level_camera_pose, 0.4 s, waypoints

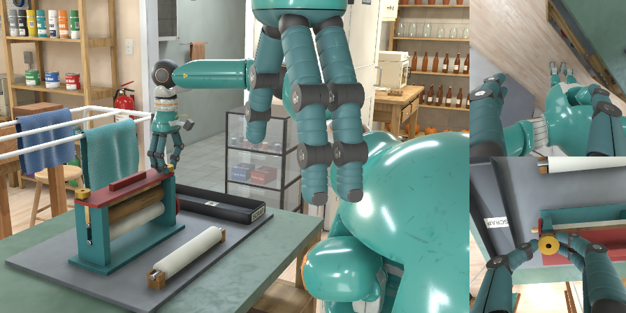R -168 367 1216, 0 100 0, -51 0 -86, 24, tips 0 -21 145, 12 20 146, -12 21 146. L 40 91 349, 0 100 0, -27 0 96, 126, tips 0 75 145, 12 -74 147, -12 -74 147. Base. Camera 1416, 0 27 96, 100 -1 0
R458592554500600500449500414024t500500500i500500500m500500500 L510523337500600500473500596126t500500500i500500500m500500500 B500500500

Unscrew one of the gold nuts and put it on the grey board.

R458592554500600500542500409010t500526488i500481492m500479492
